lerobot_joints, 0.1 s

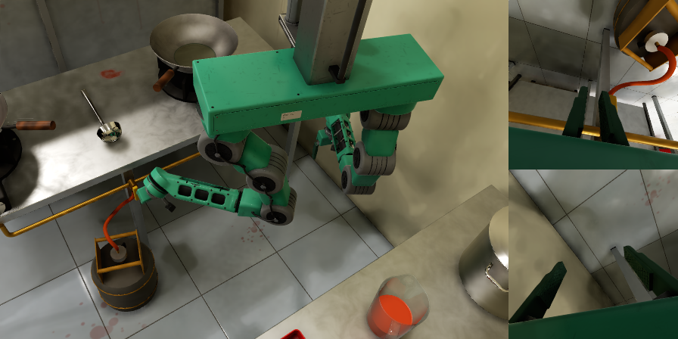R joints 14 -20 20 86 33 -104 19, 345 -322 386, 0 0 -100, 0 100 0, 104. L joints 62 -51 20 124 46 -88 -22, 200 451 518, 45 15 -88, -30 95 0, 20. Torso joints 22. Base. Camera -776 442 1886, 58 -22 -78, -28 -96 7
{"right_j1.pos": 14.1, "right_j2.pos": -19.9, "right_j3.pos": 20.3, "right_j4.pos": 85.7, "right_j5.pos": 32.6, "right_j6.pos": -104.0, "right_j7.pos": 18.5, "right_grip.pos": 100, "left_j1.pos": 62.5, "left_j2.pos": -51.2, "left_j3.pos": 20.3, "left_j4.pos": 124.4, "left_j5.pos": 45.7, "left_j6.pos": -87.7, "left_j7.pos": -21.6, "left_grip.pos": 20, "t1.pos": 22.5, "forward.pos": 0.0, "left.pos": 0.0, "turn_left.pos": 0.0}

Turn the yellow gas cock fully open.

{"right_j1.pos": 13.9, "right_j2.pos": -19.9, "right_j3.pos": 20.3, "right_j4.pos": 85.6, "right_j5.pos": 32.6, "right_j6.pos": -103.9, "right_j7.pos": 18.7, "right_grip.pos": 100, "left_j1.pos": 70.7, "left_j2.pos": -59.2, "left_j3.pos": 18.9, "left_j4.pos": 131.3, "left_j5.pos": 49.1, "left_j6.pos": -88.8, "left_j7.pos": -30.2, "left_grip.pos": 48, "t1.pos": 22.5, "forward.pos": 0.1, "left.pos": -0.4, "turn_left.pos": 0.0}
